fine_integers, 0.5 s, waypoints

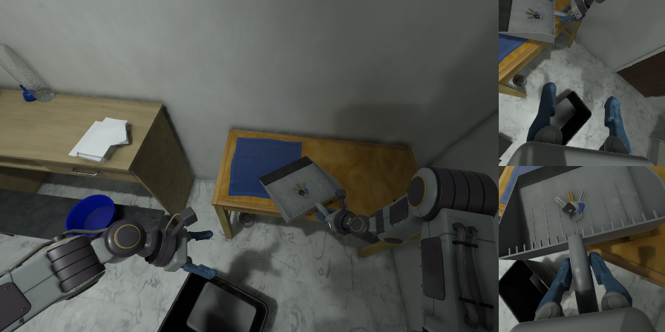R 384 -346 726, 59 11 -80, 17 -98 0, 21. L 336 41 936, -22 -69 -69, -97 10 21, 72. Base. Camera 226 -20 1430, 51 -17 -84, -31 -95 0
38358,-34613,72580,-29145,-2530,-9799,2096,33624,4050,93620,16713,-16975,4794,7200,0,0,0

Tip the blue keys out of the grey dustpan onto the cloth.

38353,-34913,72690,-29085,-2598,-9785,0,33601,3762,93602,16707,-16978,4790,7200,-111,1655,224
